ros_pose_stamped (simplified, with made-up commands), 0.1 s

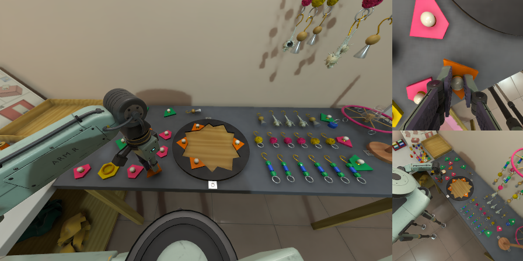R 507 76 49, 0 0 -100, -73 -68 0, 16. Base. Head -13 45. Camera 235 -19 462, 69 -16 -70, -23 -97 0
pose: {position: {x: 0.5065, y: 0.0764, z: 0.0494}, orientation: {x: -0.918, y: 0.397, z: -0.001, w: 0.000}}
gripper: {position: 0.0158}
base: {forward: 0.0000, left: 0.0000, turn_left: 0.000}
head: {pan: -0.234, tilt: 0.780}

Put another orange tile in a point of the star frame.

pose: {position: {x: 0.5031, y: 0.0433, z: 0.0731}, orientation: {x: -0.890, y: 0.457, z: -0.001, w: 0.000}}
gripper: {position: 0.0000}
base: {forward: -0.0001, left: 0.0000, turn_left: 0.000}
